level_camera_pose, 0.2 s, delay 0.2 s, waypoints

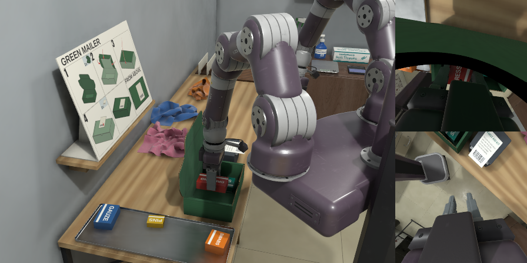R 309 596 1245, -21 97 -15, -57 0 82, 28. L 53 749 1017, 0 100 -2, 26 2 97, 50. Base. Camera 841, 0 49 87, 100 0 0
R577649561479597485443500582028 L513687504500600498526502597050 B500500500

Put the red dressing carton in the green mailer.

L512703504500600499526501597043 B500501500
